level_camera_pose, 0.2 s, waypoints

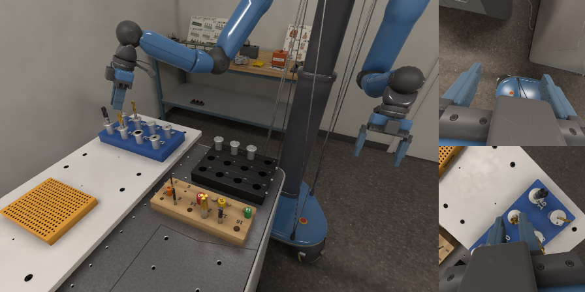R -339 357 710, -34 92 -19, -50 0 87, 24. L 474 436 541, -16 93 -34, -91 0 42, 94. Base. Camera 1449, 1 60 80, 100 -1 0
R415589427466592481450500587024 L618609385484593466409500542094 B500500500

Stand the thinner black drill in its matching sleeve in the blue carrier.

R420587422467592481452500587024
